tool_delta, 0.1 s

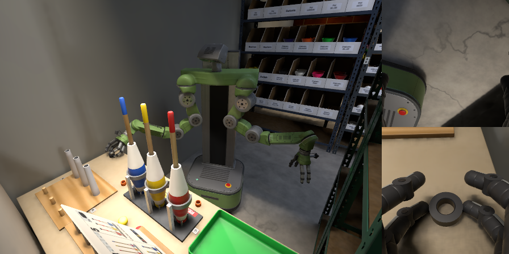R -571 712 1063, -56 44 -70, -78 0 62, 40, tips 19 -28 146, 18 28 146, -18 27 146, -18 -27 146. L 635 827 932, 0 100 0, 1 0 -100, 126, tips 18 74 147, 18 -74 147, -18 -74 147, -18 74 147. Base. Camera 1341, -2 45 89, 100 5 0

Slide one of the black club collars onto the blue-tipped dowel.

R500500500500500500493t500504500i500496500m500496500r500504500 L500500500 B500500500
